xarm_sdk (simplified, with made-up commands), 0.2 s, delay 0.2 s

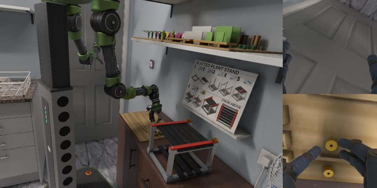R 486 -282 859, 0 0 -100, 13 99 0, 29, tips 0 -24 146, 12 23 146, -12 23 147. L 532 686 1110, 33 34 -88, -94 6 -33, 126, tips 0 75 145, 12 -74 147, -12 -74 147. Base. Camera -440 -1066 1471, 66 68 -32, 73 -67 8
right.set_servo_cartesian([485.9, -282.0, 858.9, -179.9, 0.0, 172.7])
right.set_gripper_position(197)
right.move_thumb(0.0, -23.6, 145.7)
right.move_index(11.5, 22.5, 146.4)
right.move_middle(-11.5, 23.1, 147.1)
left.set_servo_cartesian([531.7, 686.4, 1110.1, -159.2, 20.1, -86.4])
left.set_gripper_position(850)
left.move_thumb(0.0, 75.2, 145.4)
left.move_index(11.5, -74.1, 146.5)
left.move_middle(-11.5, -74.1, 146.5)
base.move(0.0, 0.0, 0.0)

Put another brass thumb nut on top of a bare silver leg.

right.set_servo_cartesian([486.4, -281.8, 856.0, -180.1, 0.0, 172.7])
right.move_thumb(0.0, -23.5, 145.7)
right.move_index(11.5, 22.6, 146.3)
right.move_middle(-11.5, 22.9, 147.1)
left.set_servo_cartesian([531.4, 686.0, 1110.4, -159.2, 20.2, -86.4])
base.move(-0.1, 0.0, 0.0)
